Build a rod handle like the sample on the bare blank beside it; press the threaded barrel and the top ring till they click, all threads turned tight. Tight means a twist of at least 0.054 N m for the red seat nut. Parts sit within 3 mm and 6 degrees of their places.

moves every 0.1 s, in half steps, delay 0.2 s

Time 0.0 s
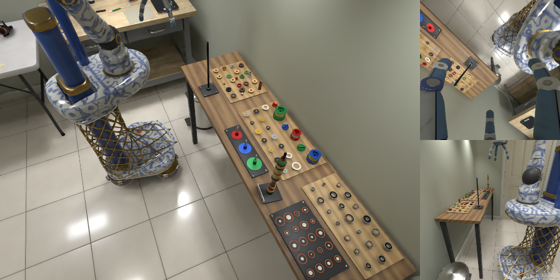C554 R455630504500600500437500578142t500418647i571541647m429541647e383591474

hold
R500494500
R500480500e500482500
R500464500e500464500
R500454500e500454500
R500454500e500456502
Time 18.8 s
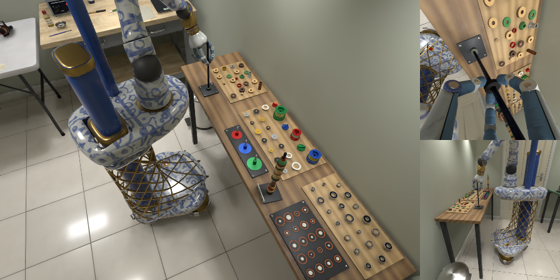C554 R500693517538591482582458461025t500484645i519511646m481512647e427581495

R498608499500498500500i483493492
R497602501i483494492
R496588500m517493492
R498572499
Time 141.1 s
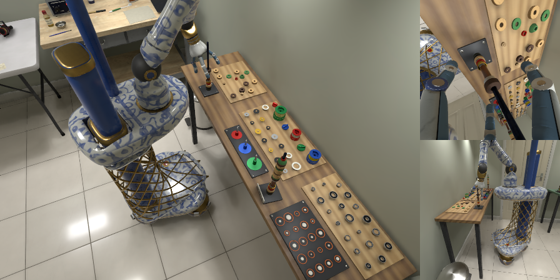C554 R500706517538591482582458462132t500425650i564538650m438536650e491587478

hold
R497498501t500506500i499499500m502499500
R488496505t500514500i493496500m507496500
R476496512500502500500i490494500m510494500
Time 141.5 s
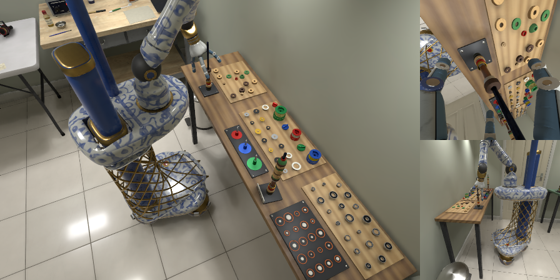C554 R500706517538591482582458462142t500417647i570541647m429541647e491587478

R467500528501506503500t500510499i491495499m509495499
R466504543502512505500t500506499i491495499m509495499
R478512559504522509500t500505500i491495500m510494500
R493520564508528511500t500505500i490494500m511494500e531544532
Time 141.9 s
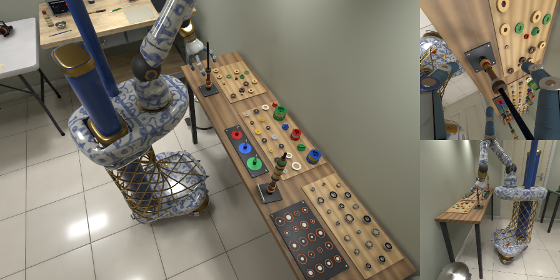C554 R495705522536591481582459459121t500432646i559534647m441534647e490587481

R513528566510532515500t500506500i490494500m511494500
R533530562512534515500t500507500i490494500m510494500
R557532555517532516500t500508500i490494500m510494500
R576532544518530516500t500508500i490494497m510494496
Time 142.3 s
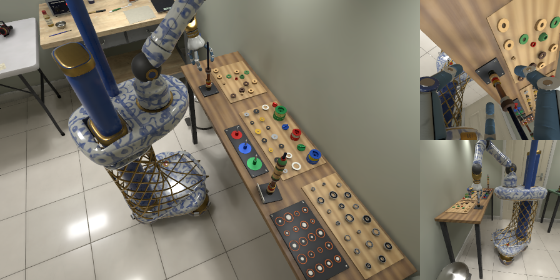C554 R493709533526594480576467443100t500438646i549528647m452528647e495596488

R594532531518528516500t500508500i490494493m510494492e558550472
R606532522518526514500t500508500i490494489m511494488e560552464
R609532512519524512500t500510498i489494489m511494490e553550463
R604532505518520509500t500512493i491495493m504498494e545548465
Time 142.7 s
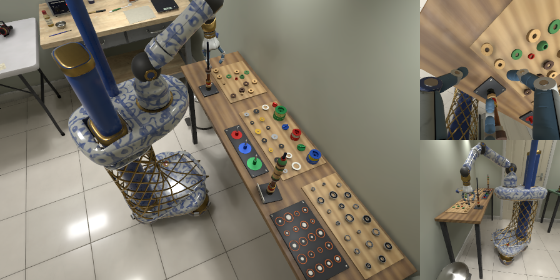C554 R511717544508599487562485423070t500449646i535520642m466519641e505606487

R584534499515518506500t500512490i497498496m503498497e537544468
R560538493513514505500t500512489i498499499m502498499
R530536486508508502500t500509495i498499499
R506532485t500502503i494496498m506497498
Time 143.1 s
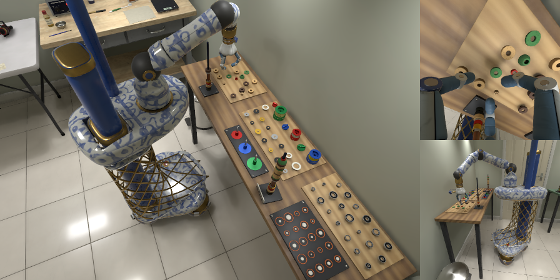C554 R528723545501600496551497414049t500462640i525515633m473516633e515617480

R495522488t500496502i499500500m501500500
R495512493t500500497
R497504496t500503495
Rt500504497
